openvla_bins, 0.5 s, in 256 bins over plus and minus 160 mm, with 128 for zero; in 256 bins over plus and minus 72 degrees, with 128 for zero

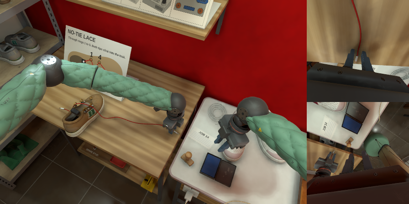R 247 161 803, -25 64 73, 21 77 -60, 24. L 94 135 1059, 1 62 78, 60 -63 49, 21. Base. Camera 928, -1 -62 -79

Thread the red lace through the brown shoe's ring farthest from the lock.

128 128 128 128 128 128 57 129 128 128 128 128 128 35 128 128 128
